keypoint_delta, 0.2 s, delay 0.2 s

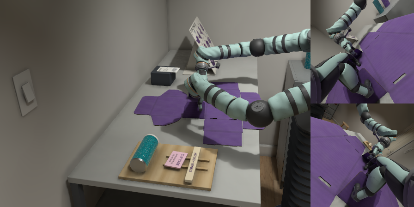R 197 627 1437, -3 98 -20, -20 -20 -96, 31, tips 13 10 91, 13 69 91, 5 38 63. L 171 627 1305, 5 98 19, -19 19 -96, 31, tips 14 -10 91, 13 -69 91, 5 -38 63. Base. Camera 666, -2 42 91, 100 5 0

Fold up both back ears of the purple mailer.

R501530492495500484494489477t500496499i500500500m500499499 L504530508501501516503491522t500504499i500500500m500501500 B500500500
